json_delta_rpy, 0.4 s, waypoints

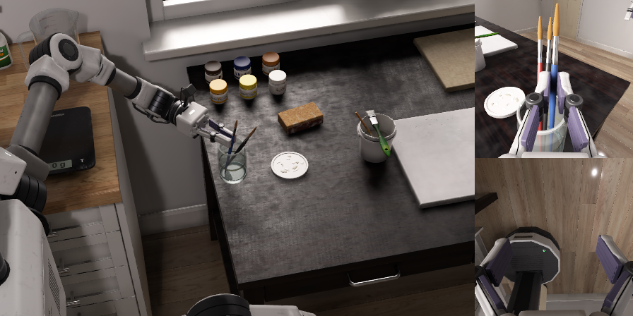R 679 -248 115, 0 0 -100, 0 -100 0, 96. L 545 504 145, 69 -72 -7, -72 -70 0, 8. Camera 354 -859 1493, 11 69 -72, 98 -19 -4

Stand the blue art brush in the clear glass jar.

{"right": {"position": {"x": 0.2, "y": 0.1, "z": -0.2}, "rotation": {"roll": 0.1, "pitch": 0.0, "yaw": 0.0}}, "left": {"position": {"x": 0.1, "y": 0.3, "z": -0.9}, "rotation": {"roll": 0.3, "pitch": 0.5, "yaw": 0.0}, "grip": 0.38}}
